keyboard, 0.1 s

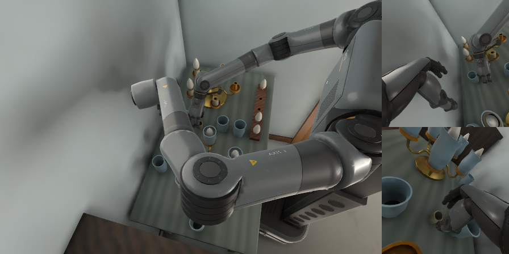R -37 947 605, 0 100 1, -43 1 -90, 47, tips 17 15 123, 26 79 125, 6 78 125, -13 40 67. L -169 654 496, 0 100 0, 19 0 -98, 76, tips 16 0 124, 28 -93 125, 6 -93 125, -13 -40 67. Base. Camera 1018, -7 86 51, 100 8 0

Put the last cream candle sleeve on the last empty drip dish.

R> d1 f8 w1 x1 L> x1
